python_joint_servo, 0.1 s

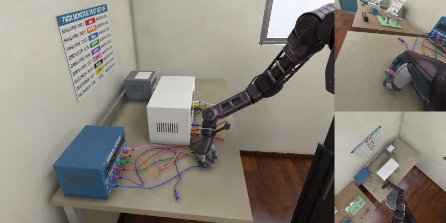R joints -14 34 4 74 88 -56 -53, 308 -291 5, -16 40 -90, 93 38 0, 7, tips 15 26 91, 15 54 92, 5 36 63, -9 34 56, -18 33 50. Torso joints 853. Base. Camera 716 310 666, -31 -81 -49, -93 37 -4
arm.servo_j([-0.250, 0.592, 0.076, 1.291, 1.534, -0.973, -0.927])
arm.gripper.move(0.007)
arm.move_thumb(0.015, 0.026, 0.091)
arm.move_index(0.015, 0.054, 0.092)
arm.move_middle(0.005, 0.036, 0.063)
arm.move_ring(-0.009, 0.034, 0.056)
arm.move_little(-0.018, 0.033, 0.050)
torso.move(0.853)
base.move(0.000, 0.000, 0.000)

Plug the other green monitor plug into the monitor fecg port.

arm.servo_j([-0.247, 0.586, 0.080, 1.249, 1.549, -0.981, -0.962])
arm.move_index(0.014, 0.054, 0.092)
arm.move_ring(-0.008, 0.034, 0.056)
